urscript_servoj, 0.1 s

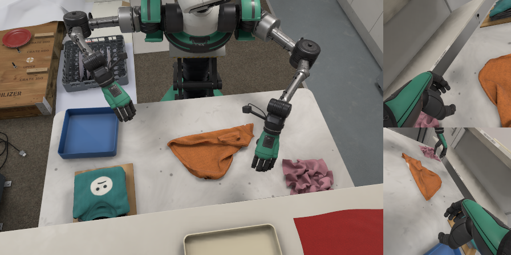R joints 104 87 -72 115 104 -68 -12, 500 -301 177, 0 0 -100, 75 66 0, 40, tips 15 20 124, 21 74 125, 4 74 125, -13 75 121, -28 77 109. L joints 106 44 -82 80 77 -61 18, 699 184 125, 0 0 -100, -94 34 0, 36, tips 15 -21 125, 21 -73 126, 4 -73 126, -12 -73 122, -27 -75 110. Torso joints 123. Base. Camera 1158 -93 1093, -53 4 -85, 4 100 2
servoj([1.8169, 1.5111, -1.2545, 2.0087, 1.8180, -1.1797, -0.2179]) # right
rq_move(149) # right
set_thumb([0.015, 0.020, 0.124]) # right
set_index([0.021, 0.074, 0.125]) # right
set_middle([0.004, 0.074, 0.125]) # right
set_ring([-0.013, 0.075, 0.121]) # right
set_little([-0.028, 0.077, 0.109]) # right
servoj([1.8439, 0.7612, -1.4296, 1.3955, 1.3382, -1.0734, 0.3203]) # left
rq_move(158) # left
set_thumb([0.015, -0.021, 0.125]) # left
set_index([0.021, -0.073, 0.126]) # left
set_middle([0.004, -0.073, 0.126]) # left
set_ring([-0.012, -0.073, 0.122]) # left
set_little([-0.027, -0.075, 0.110]) # left
set_torso([0.123])
set_base([0.000, 0.000, 0.0000])

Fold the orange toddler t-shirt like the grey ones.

servoj([1.8117, 1.4535, -1.2721, 2.0684, 1.6429, -1.1381, 0.0517]) # right
set_thumb([0.015, 0.019, 0.124]) # right
servoj([1.8478, 0.7172, -1.4483, 1.3954, 1.2960, -1.0733, 0.4021]) # left
set_index([0.021, -0.072, 0.126]) # left
set_ring([-0.013, -0.073, 0.122]) # left
set_base([0.000, 0.000, -0.0003])
